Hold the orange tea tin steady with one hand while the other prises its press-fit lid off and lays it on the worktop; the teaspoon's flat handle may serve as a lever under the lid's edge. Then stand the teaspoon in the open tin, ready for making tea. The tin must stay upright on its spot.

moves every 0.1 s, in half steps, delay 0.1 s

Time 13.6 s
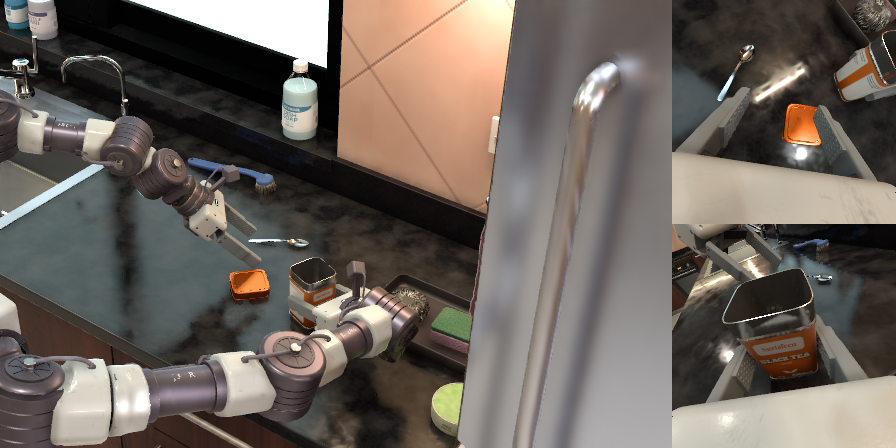C535 R500804629442528577580500561064e494764530 L476800660568573508511500401085e367734644

L499488594500522504500
L500490574500518502500
L498492548500512502500
L497494528
L498494512500502500500
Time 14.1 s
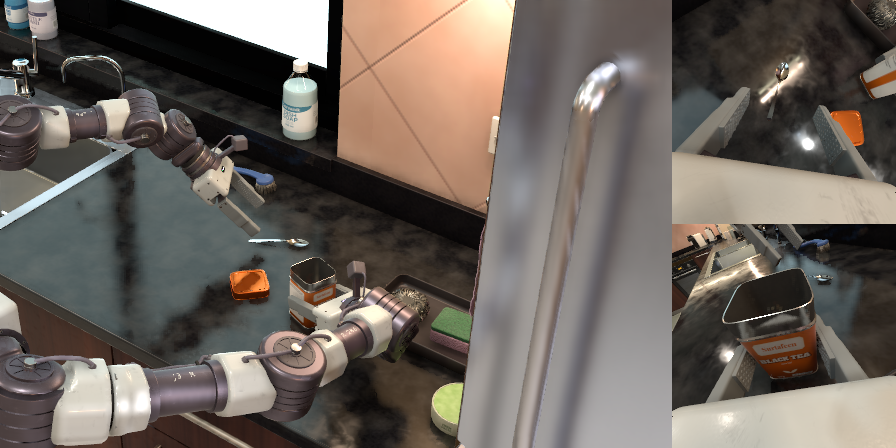C535 R500804629442527576579500561064e494764530 L477799677567574498497500400085e376735640

hold
L496500500
hold
hold
L496498498
hold
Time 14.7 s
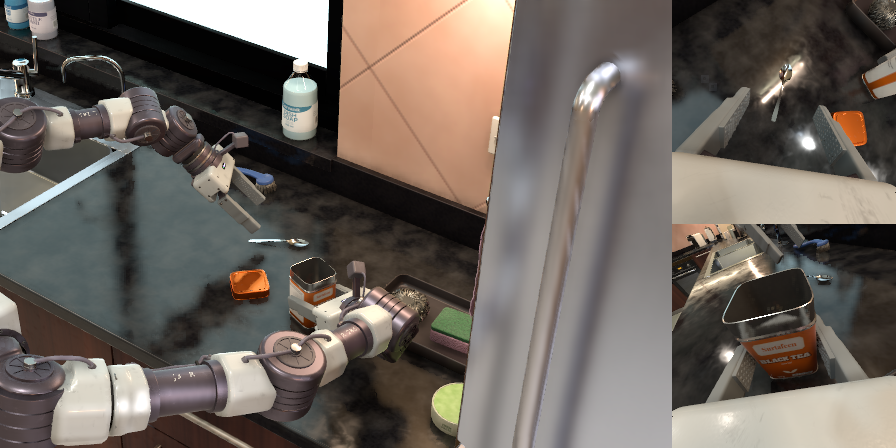C535 R500804629442528577580500561064e494764530 L477798678567574498497500400085e377735639

L496502498500500500460
L498510498500502500460
L504526500500504500460
L508542500500504500460
L512554500500504500460
L510556502502504500463
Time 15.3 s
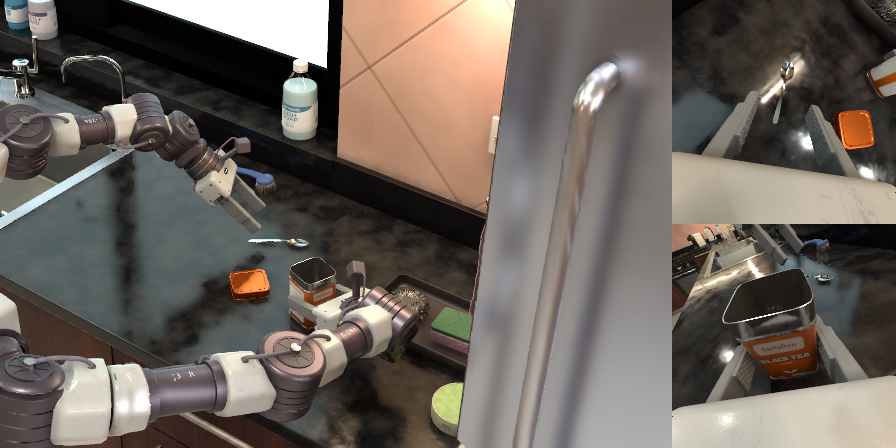C535 R500804629442528577580500561064e494764530 L478803678567574496494500400057e381739638

L508548502502504500500
L502536500
L500522496
L496512496
L494506496
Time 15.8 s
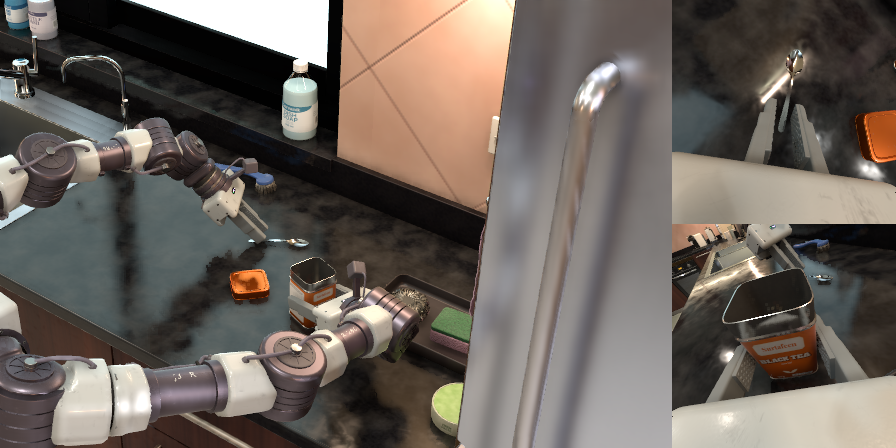C535 R500804629442527576579500561064e494764530 L481814679567574495492500400020e389749633

hold
hold
hold
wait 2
L492498494
L490498492
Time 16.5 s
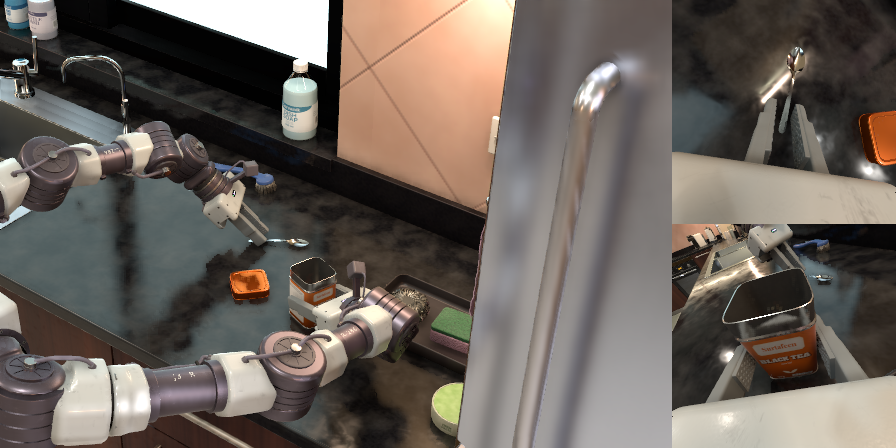C535 R500804629442527577580500561064e494764530 L481815679567574495492500400020e389749633

hold
hold
hold
L494498494500502500479
hold
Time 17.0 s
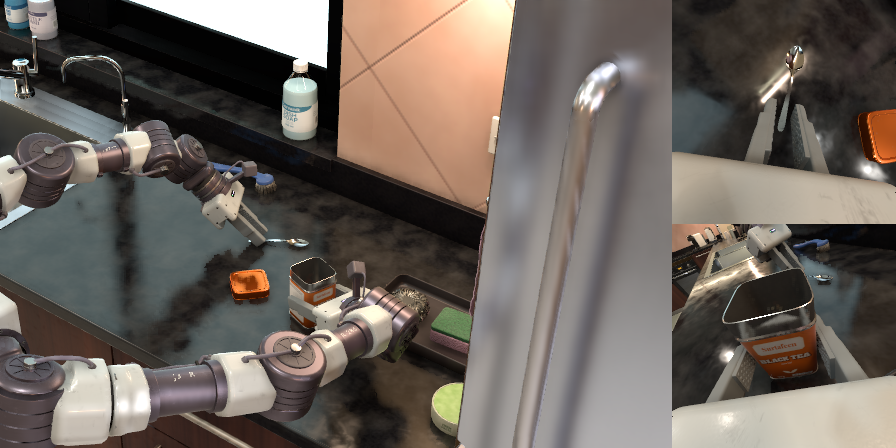C535 R500804629442527577580500561064e494764530 L480815679567574495492500400019e388749633

hold
hold
hold
hold
hold
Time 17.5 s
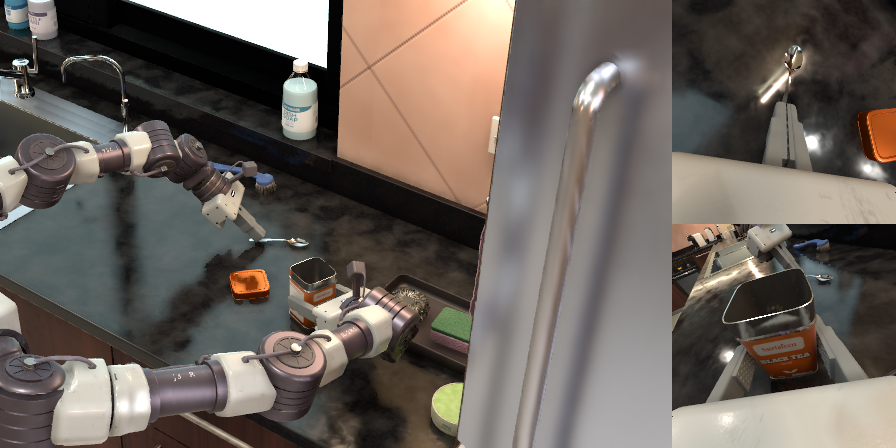C535 R500804629442527577580500561064e494764530 L480815679566574494491500400000e388749633

L494498496
hold
hold
L494498496500498500521
hold
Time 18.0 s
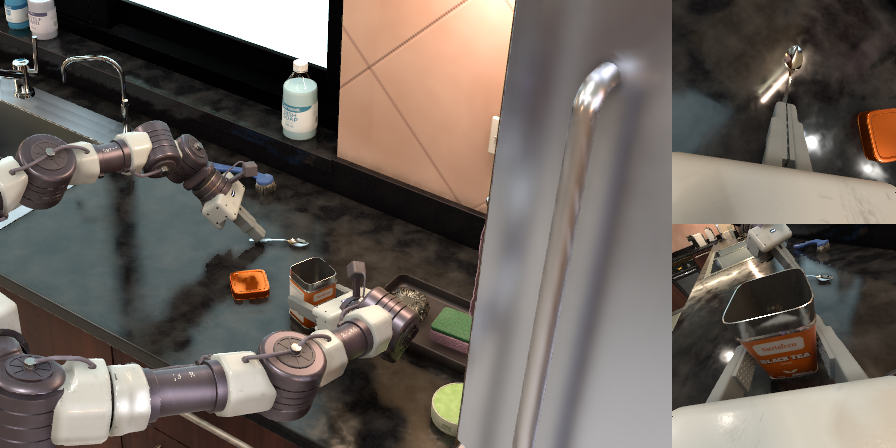C535 R500804629442527576580500561064e494764530 L480815679566575495491500400000e388749633

hold
hold
hold
hold
hold
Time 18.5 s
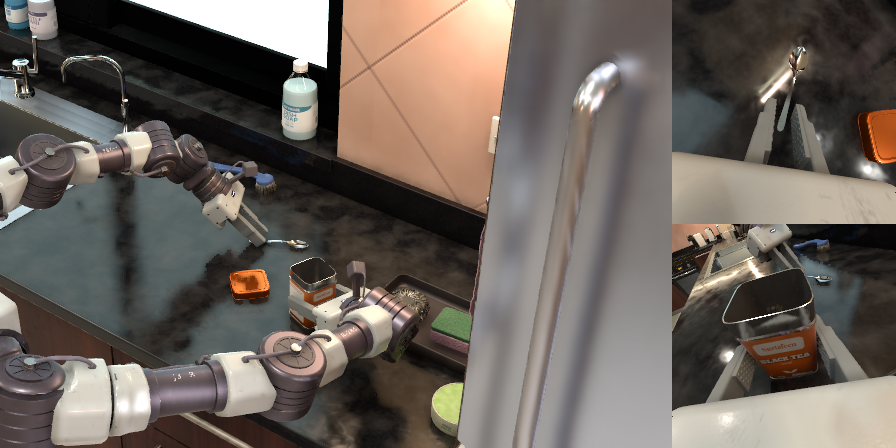C535 R500804629442527577580500561064e494764530 L480815679566575495492500400021e388749633

hold
hold
L494502496
L494504496
L494506494
R494496498500500500500 L494498496
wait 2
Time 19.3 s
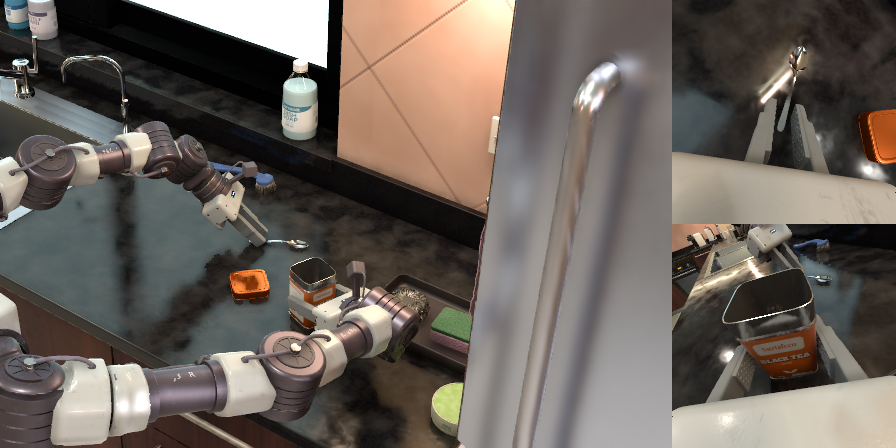C535 R500804629442528577580500561064e494764530 L480815679567574495492500400021e388749633

hold
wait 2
L494498494500500498479
L494500492
hold
hold
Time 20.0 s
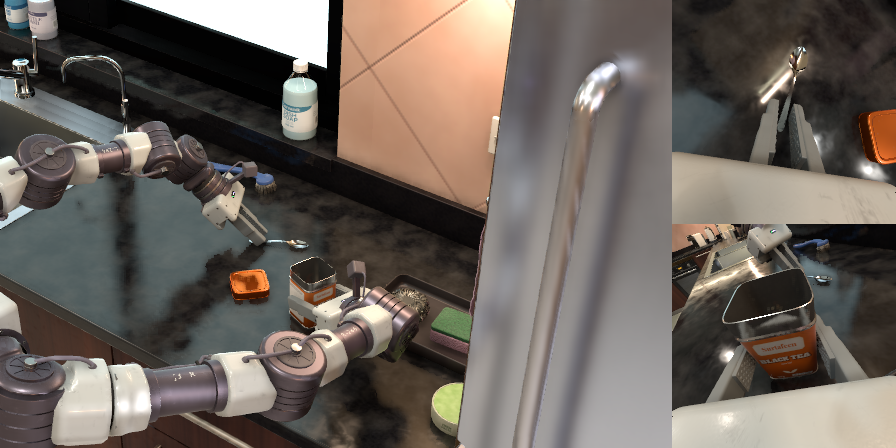C535 R500804629442528576579500561064e494764530 L480815679567574495492500400011e387749634

hold
R494498496 L494492496
L494486496
L494478496
L492472494
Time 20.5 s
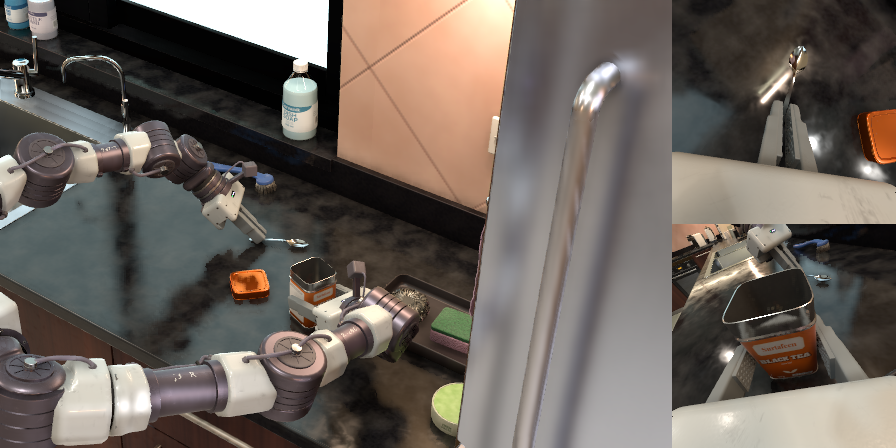C535 R500804629442527576579500561064e494764530 L481814679567574495492500400006e387748634

L492472494
L494474496
L494486496
hold
hold
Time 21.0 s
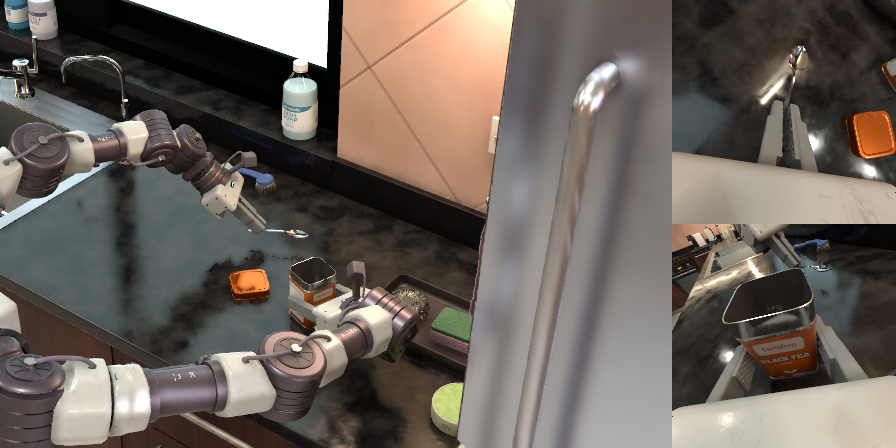C535 R500804629442528577580500561064e494764530 L480809679567574495492500400006e386745635

L496490492494494500500
L498480486488486500500
L503466480480474501500
L505456474474462503500
L509448470468456503500
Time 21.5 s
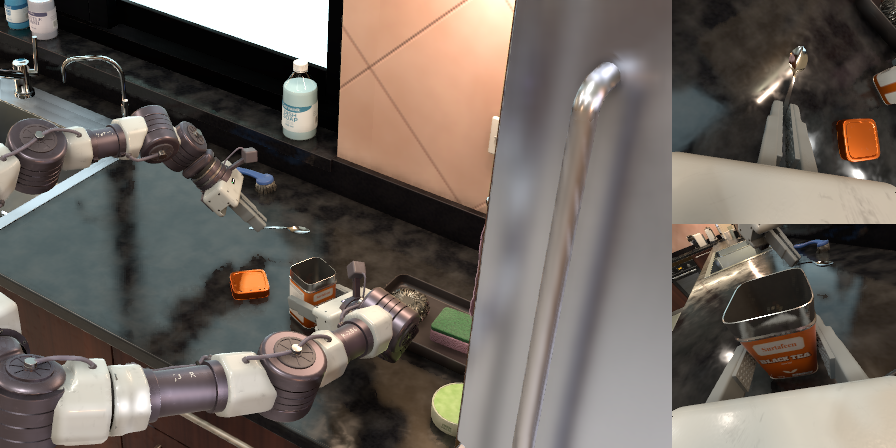C535 R500804629442527577580500561064e494764530 L481805677567574496504491400006e384741636

L509446468466452503500
L511448468464452503500
L511450466466452503500
L511454468466452501500
L511456468466452501500
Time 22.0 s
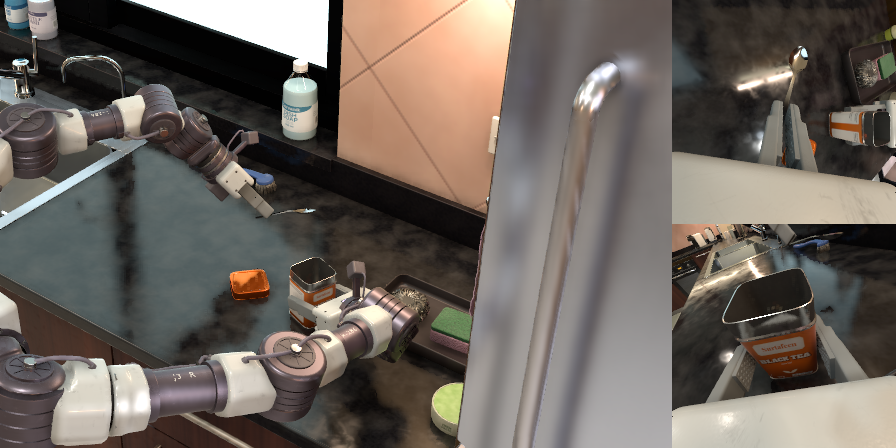C535 R500804629442527577580500561064e494764530 L485793670566575501541465416006e383734636

L511458470464450499500
L511456468466450499500
L509460470466450499500
L511462470466452499500
L511464470466450497500
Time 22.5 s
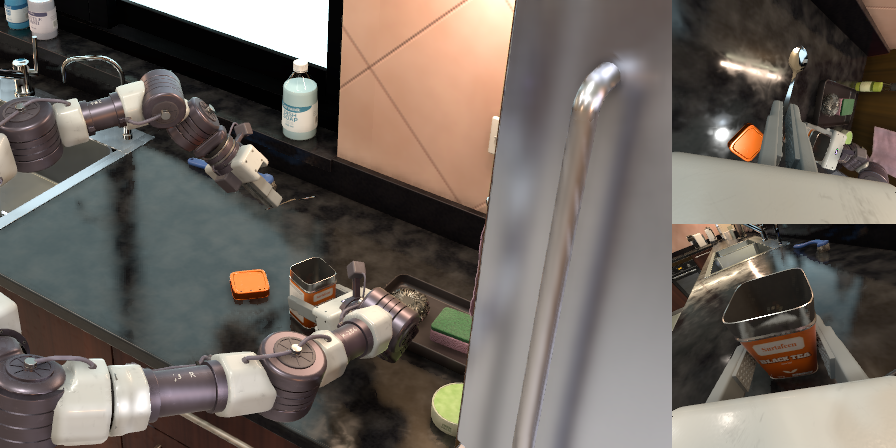C535 R500804629442527577579500561064e494764530 L488784664565576506567447448006e385732634

L511464468466450497500
L509466470466450495500
L511468470466450495500
L511472470468450495500
L511472470468450495500
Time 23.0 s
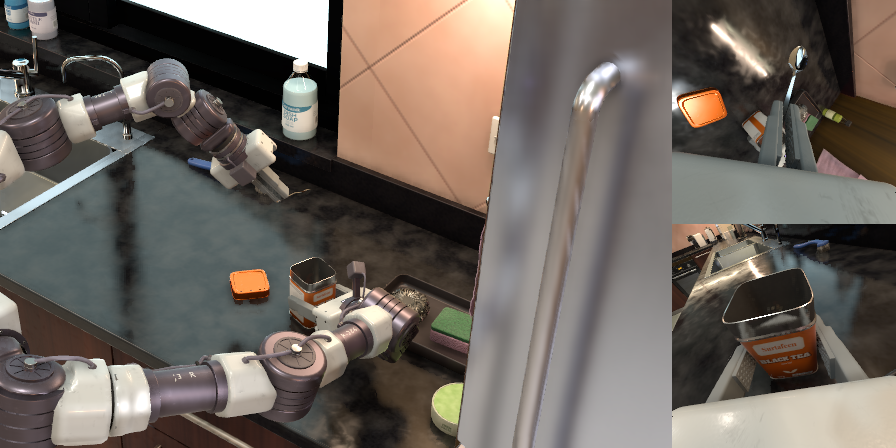C535 R500804629442527577580500561064e494764530 L492776657564576511577436496006e389729631

L511472468468450493500
L511474470468450493500
L511476470468450491500
L511478470466450491500
L511480470468450491500
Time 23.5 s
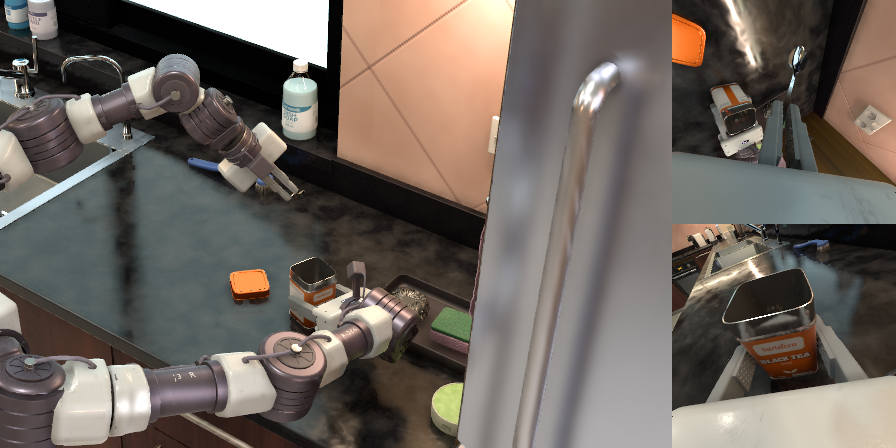C535 R500804629442527577579500561064e494764530 L496769650561577518563439548006e395727625

L509482470468450489500
L509484470468450489500
L509486472468450489500
L511486472468448489500
L511488470470450487500
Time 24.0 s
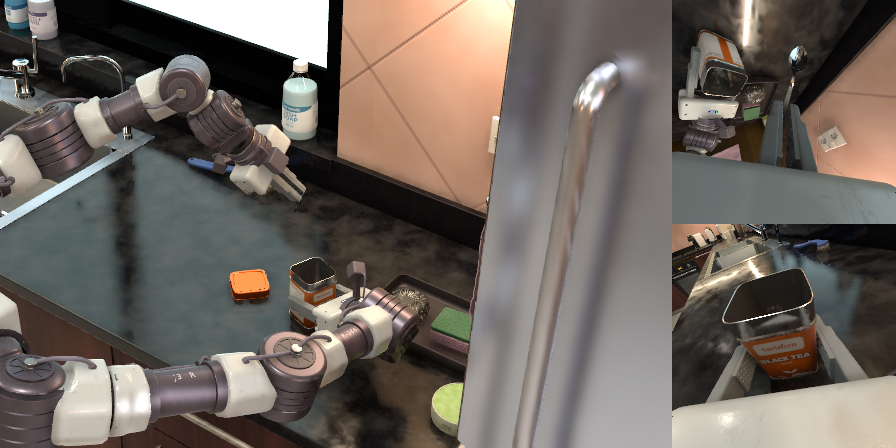C535 R500804629442527577580500561064e494764530 L499765643560577522530453583006e401726619

L511490470470450487500
L509492472470450485500
L509492470470450485500
L509494470470450485500
L511498470470450485500
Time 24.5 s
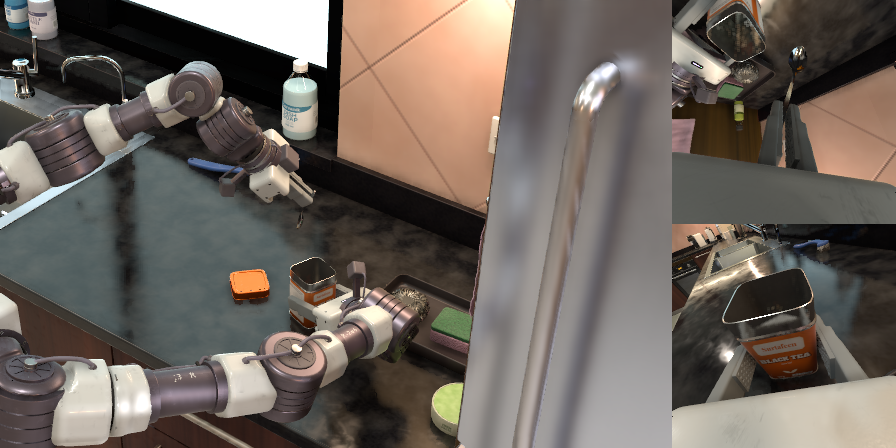C535 R500804629442527577579500561064e494764530 L503764637558577528492472596006e404726615

L511500472471450483500
L511502472473450483500
L509502472473452483500
L507504476476460485500
L503504480482470489500
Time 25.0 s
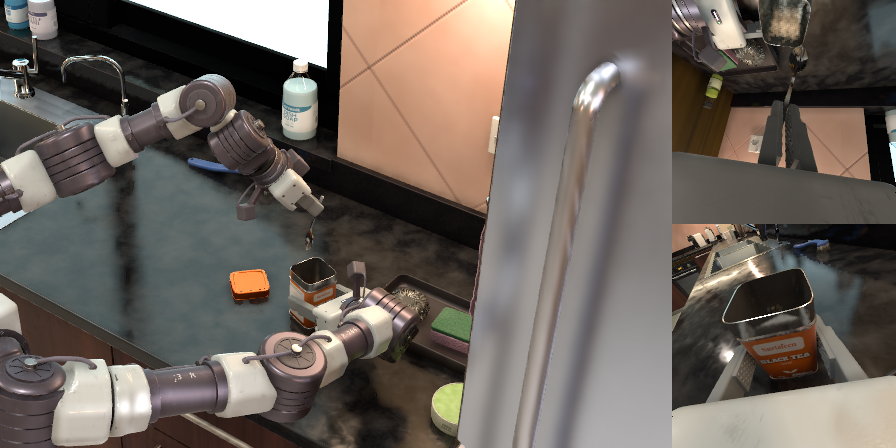C535 R500804629442527577579500561064e494764530 L507764630555577533448501585006e410727606

L498502490490482494500
L496498494
hold
hold
hold
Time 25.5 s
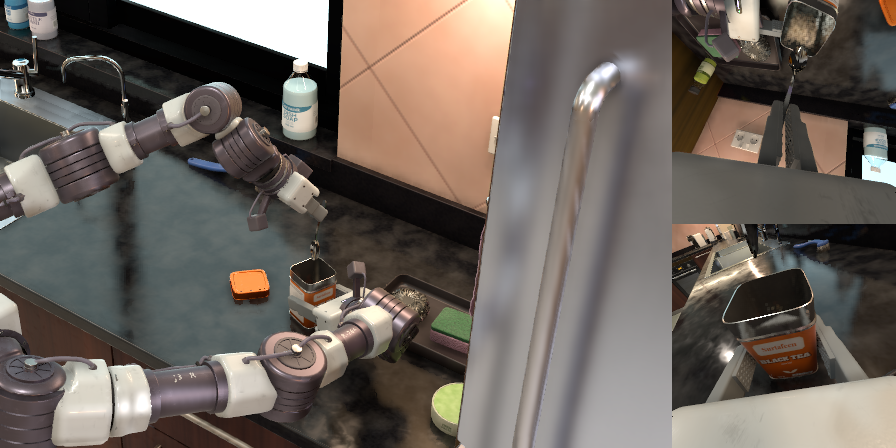C535 R500804629442527577580500561064e494764530 L508764628554577534439508579006e411727605

hold
L496500502
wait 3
L494508498498498500500
L494520500498498502500
L494540498496500504500
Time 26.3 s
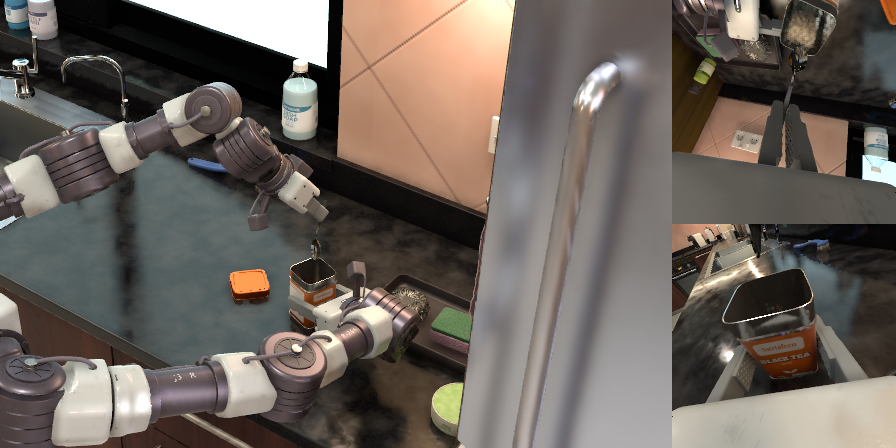C535 R500804629442527577580500561064e494764530 L508766629554577534439508578006e412728604

L496554498496500506500
L496566498494500506500
L496570498494500506500
L494572500494500508500
L494570500494500508500
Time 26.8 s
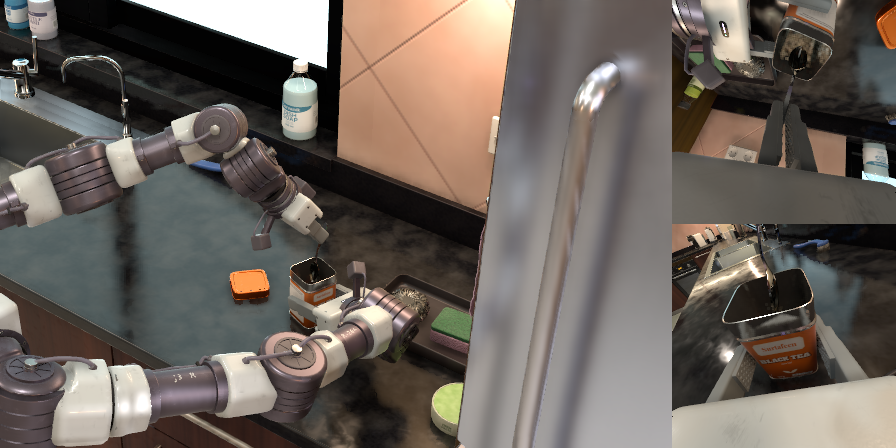C535 R500804629442527577579500561064e494764530 L508778629551580531438508578006e413734604

L494560498496500506500
L494546498498500504500
L494532498
L494520498
L492512498
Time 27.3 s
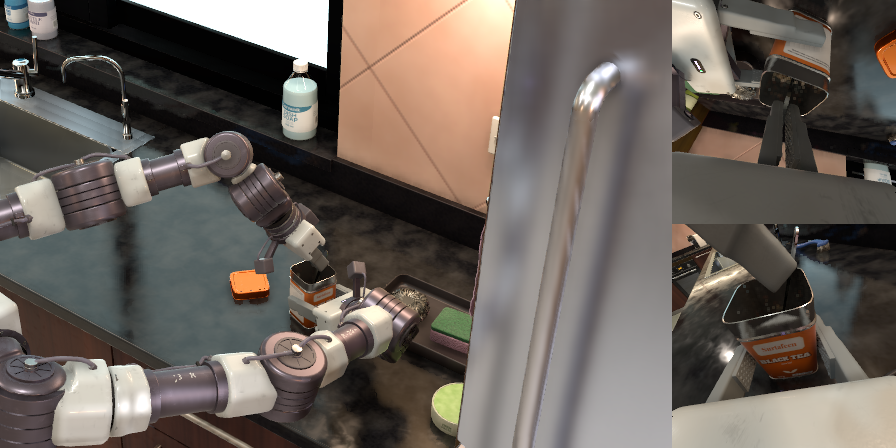C535 R500804629442527577579500561064e494764530 L508793629546584529438508578006e414740603

L492506498
hold
hold
hold
R494496498500500500525 L494498500500500500513
hold
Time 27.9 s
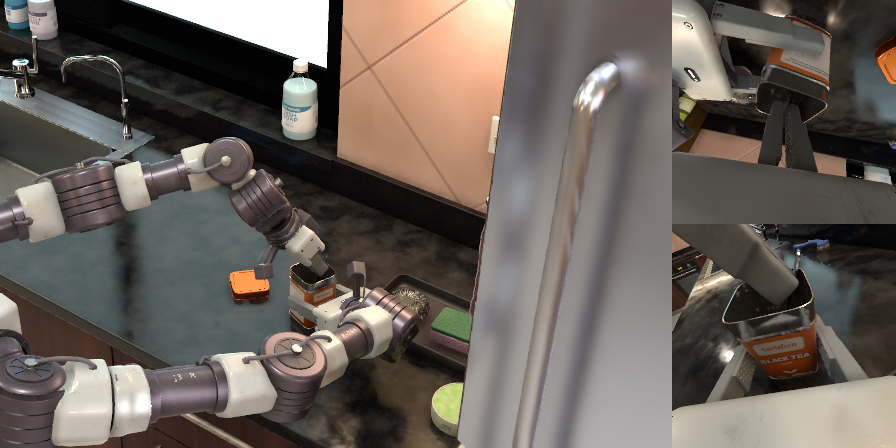C535 R500804629442527577579500561064e494764530 L508794629547584529438508578006e414741603

L494496498
R494498498
hold
hold
hold
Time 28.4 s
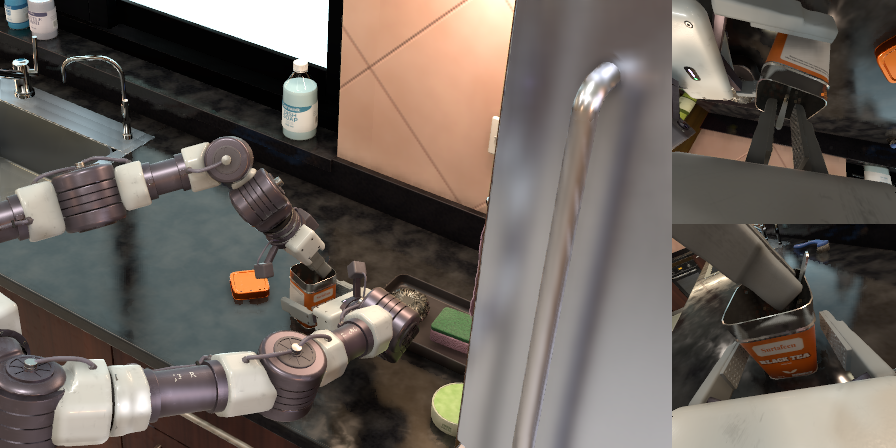C535 R500804629442527576579500561089e494764530 L508794629546584529438508578019e414741603

R494496496
R498494492 L490492496
R505490484 L486482494
R515484470 L480466491
R524474455 L474450487
R532462445 L469432483
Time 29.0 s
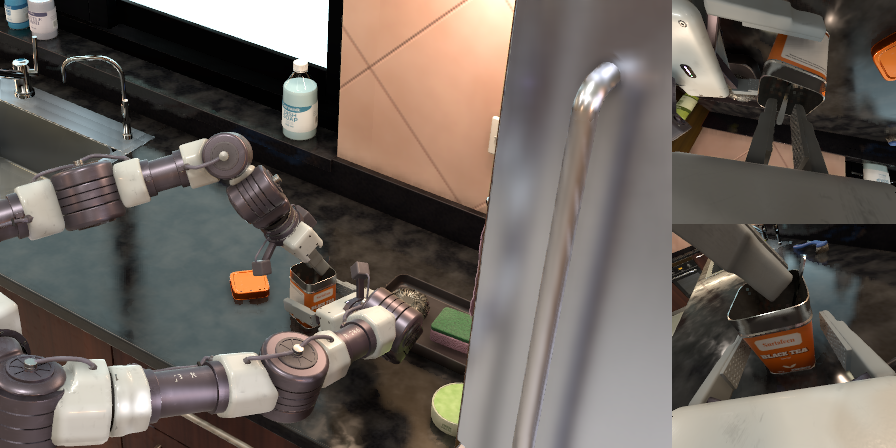C535 R503803626442527576579500561089e496762526 L506790628546584529438508578019e413739605

R534450443 L465416479
R530448451 L467414479500500498500e490432502
R519454465 L471430483498500500500e484422497
R509462476 L472450489e486428496
R505468484 L476460493e488444494
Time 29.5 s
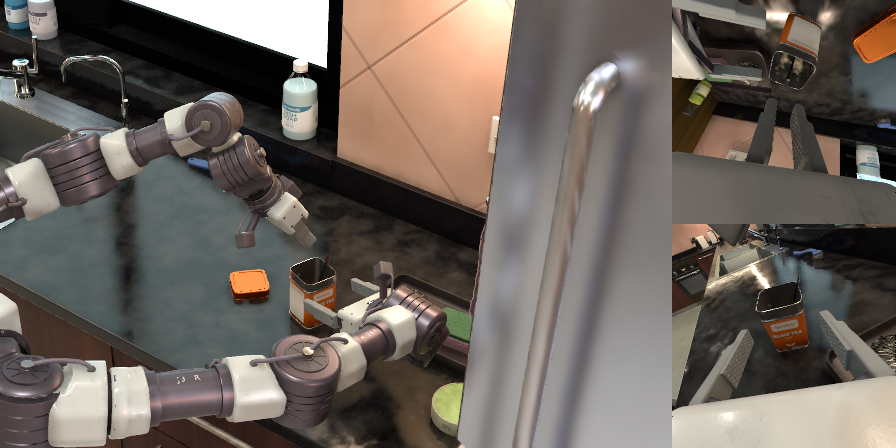C535 R511792615442527577580499561089e500755519 L500772623547583529438508578019e409725607

R502476488 L482470493e492462494
R498484492 L488482494e498478492
L492492496
hold
L496498500
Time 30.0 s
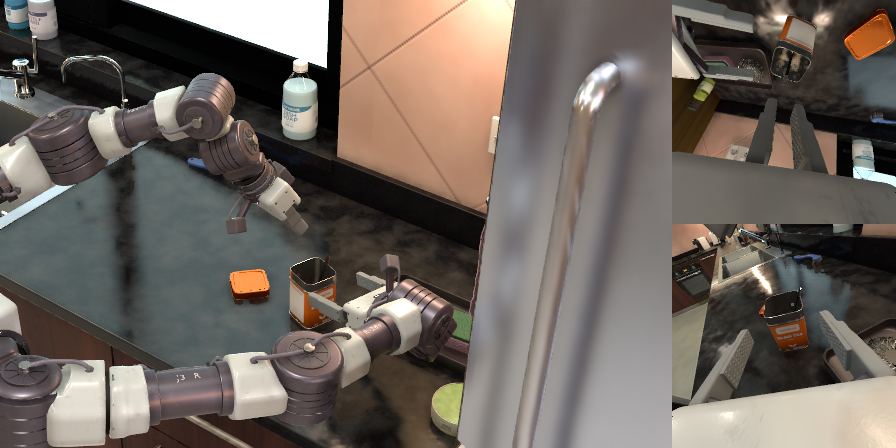C535 R512788613442527576579500561089e500753518 L498767622547584528438508578019e408720607

hold
L496498498500500500540
hold
hold
hold
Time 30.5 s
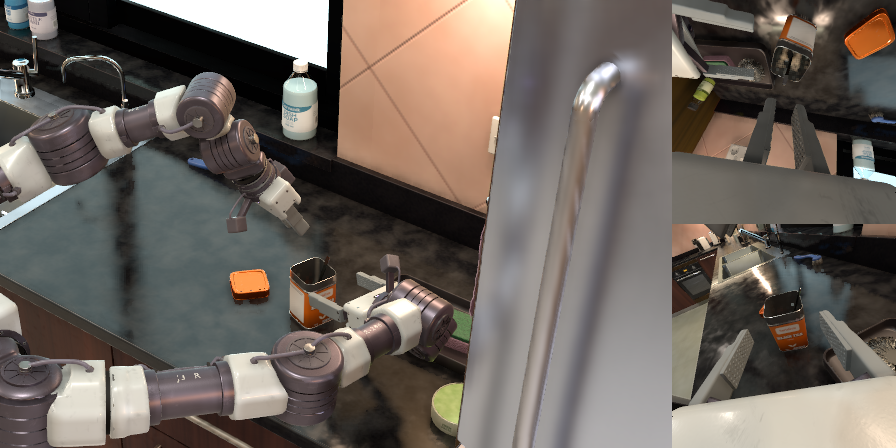C535 R512788613442527576579500561089e500753518 L498767623546584528438508578029e408719606

hold
hold
hold
hold
hold
